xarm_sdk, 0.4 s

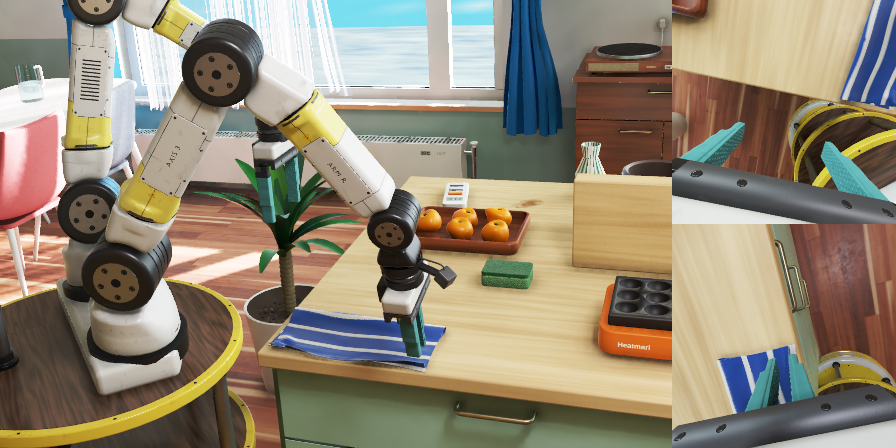R 504 -343 47, 19 17 -97, -70 -66 -26, 16. L 449 108 172, 0 0 -100, -72 -69 0, 110. Camera -136 -1561 812, 36 86 -36, 91 -41 -8
right.set_servo_cartesian([503.6, -343.4, 46.6, -165.1, -0.3, -46.8])
right.set_gripper_position(122)
left.set_servo_cartesian([448.8, 107.6, 171.7, 179.9, -0.3, -46.4])
left.set_gripper_position(847)

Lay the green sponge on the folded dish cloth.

right.set_servo_cartesian([572.2, -297.4, 85.1, -168.8, -2.4, -46.6])
right.set_gripper_position(307)
left.set_servo_cartesian([449.3, 107.8, 171.5, 179.9, -0.4, -46.4])
